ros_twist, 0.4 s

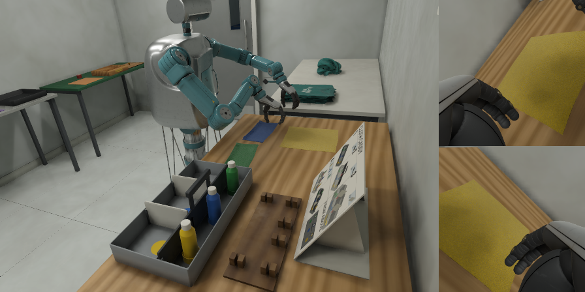R 452 -30 111, 3 0 -100, 98 -20 3, 48, tips 15 15 124, 21 78 125, 4 78 125. L 522 190 111, 2 -2 -100, -83 56 -3, 48, tips 15 -15 124, 21 -78 125, 4 -78 125. Base. Camera 538 -1407 678, -24 86 -45, 97 22 -9

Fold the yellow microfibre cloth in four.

right_twist: {linear: {x: -0.002, y: -0.001, z: 0.001}, angular: {x: 0.00, y: 0.00, z: 0.00}}
right_gripper: {position: 0.049}
right_thumb: {thumb_x: 0.000, thumb_y: 0.000, thumb_z: 0.000}
right_index: {index_x: 0.000, index_y: 0.000, index_z: 0.000}
right_middle: {middle_x: 0.000, middle_y: 0.000, middle_z: 0.000}
left_twist: {linear: {x: 0.000, y: 0.000, z: 0.000}, angular: {x: 0.00, y: 0.00, z: 0.00}}
left_gripper: {position: 0.048}
left_thumb: {thumb_x: 0.000, thumb_y: 0.000, thumb_z: 0.000}
left_index: {index_x: 0.000, index_y: 0.000, index_z: 0.000}
left_middle: {middle_x: 0.000, middle_y: 0.000, middle_z: 0.000}
cmd_vel: {linear: {x: 0.131, y: 0.013}, angular: {z: 0.000}}
